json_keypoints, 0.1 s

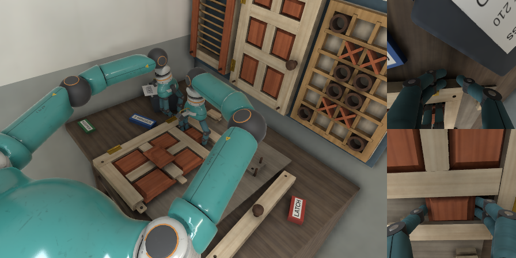R 605 -94 29, 0 -2 -100, 40 92 -2, 84, tips 0 -53 146, 12 49 147, -12 49 147. L 692 20 39, 10 -27 -96, 91 -37 19, 18, tips 0 18 146, 12 -17 147, -12 -17 147. Base. Camera -165 -346 742, 72 24 -65, 36 -93 6
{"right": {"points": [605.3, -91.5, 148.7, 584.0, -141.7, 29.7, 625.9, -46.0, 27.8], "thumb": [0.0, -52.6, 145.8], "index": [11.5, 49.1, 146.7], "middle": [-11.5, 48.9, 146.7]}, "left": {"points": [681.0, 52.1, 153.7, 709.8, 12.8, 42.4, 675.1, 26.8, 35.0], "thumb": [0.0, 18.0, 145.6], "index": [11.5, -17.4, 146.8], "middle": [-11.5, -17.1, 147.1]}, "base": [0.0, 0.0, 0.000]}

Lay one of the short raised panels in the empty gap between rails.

{"right": {"points": [605.0, -91.9, 147.7, 584.2, -141.2, 28.6, 625.4, -47.0, 26.8], "thumb": [0.0, -52.7, 145.8], "index": [11.5, 50.1, 147.2], "middle": [-11.5, 49.9, 147.2]}, "left": {"points": [681.2, 52.0, 153.5, 709.9, 12.7, 42.2, 675.2, 26.6, 34.8], "thumb": [0.0, 17.9, 145.1], "index": [11.5, -17.8, 146.7], "middle": [-11.5, -17.4, 146.5]}, "base": [-0.1, -0.2, 0.000]}
